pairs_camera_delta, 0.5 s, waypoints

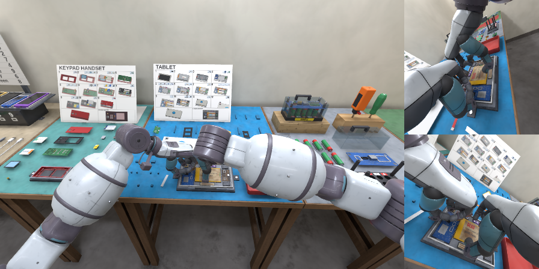R 13 133 686, 0 80 60, 8 -60 80, 36, tips 23 19 142, 23 97 143, 8 54 93. L -59 143 703, 17 77 62, -87 41 -28, 0, tips 24 -49 132, 28 -65 135, 9 -54 86. Base. Camera 557, 0 -80 -60

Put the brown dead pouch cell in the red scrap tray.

R: position x=+0 y=+2 z=+1 rotation rx=+0.0 ry=+0.5 rz=+0.0 grip=+1 thumb thumb_x=+0 thumb_y=+0 thumb_z=+0 index index_x=+0 index_y=+0 index_z=+0 middle middle_x=+0 middle_y=+0 middle_z=+0 | L: position x=+0 y=+11 z=+9 thumb thumb_x=+1 thumb_y=-4 thumb_z=-3 index index_x=+1 index_y=+5 index_z=-3 middle middle_x=+0 middle_y=+0 middle_z=-4 | base forward=+0 left=+0 turn_left=+0.0
